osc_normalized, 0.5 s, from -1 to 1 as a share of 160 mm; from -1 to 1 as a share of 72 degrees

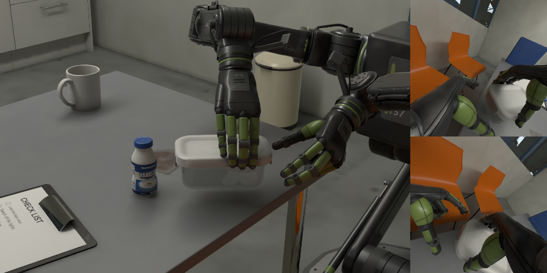R 491 -158 95, 0 1 -100, 71 70 1, 93, tips 15 -7 124, 21 101 125, 4 100 125, -13 101 122, -28 95 107. L 447 -104 73, 60 -61 -52, -72 -70 0, 96, tips 15 12 123, 23 -106 124, 6 -106 125, -10 -40 66, -21 -39 59. Camera 1236 392 562, -68 -59 -44, -66 75 2

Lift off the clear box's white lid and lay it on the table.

[-0.002, 0.004, 0.002, 0.000, 0.000, 0.000, -0.63, -0.006, 0.001, 0.007, 0.000, 0.000, 0.000, 0.000, 0.000, 0.000, 0.000, 0.000, 0.000, 0.000, 0.000, 0.000, 0.179, -0.215, -0.102, 0.001, 0.001, -0.007, -1.00, 0.000, 0.000, 0.000, 0.000, 0.000, 0.000, 0.000, 0.000, 0.000, 0.000, 0.000, 0.000, 0.000, 0.000, 0.000]
